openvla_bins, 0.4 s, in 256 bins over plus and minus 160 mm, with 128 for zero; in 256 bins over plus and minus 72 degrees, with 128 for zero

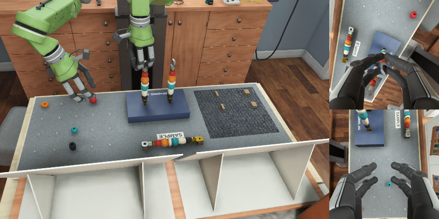R -253 -59 848, 37 60 71, 16 71 -69, 30, tips 18 -23 147, 18 23 147, -18 23 146, -18 -23 147. L -82 -153 879, -6 70 71, -53 -63 57, 0, tips 18 6 146, 18 -7 146, -18 -11 146, -18 10 146. Base. Camera 757, 6 -70 -71

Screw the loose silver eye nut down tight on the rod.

128 128 128 128 128 128 60 128 128 128 128 128 128 128 128 128 128 128 128 126 121 135 123 177 178 0 128 128 128 128 128 128 128 128 128 128 128 128 128 128 128
